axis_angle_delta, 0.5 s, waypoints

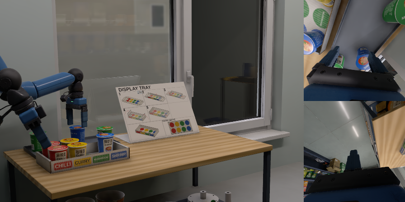R 347 -261 1023, 44 0 -90, 0 100 0, 0. L 522 406 942, 0 -1 -100, -56 83 0, 88. Base. Camera 290 -1612 1357, 28 95 -16, 96 -29 -2

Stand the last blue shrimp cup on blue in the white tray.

right position: 0.0 0.0 0.0; gripper: 0.0
left position: 0.9 7.1 -0.4; rotation: 0.02 0.01 1.00 15.1
base: 0.0 0.0 0.0
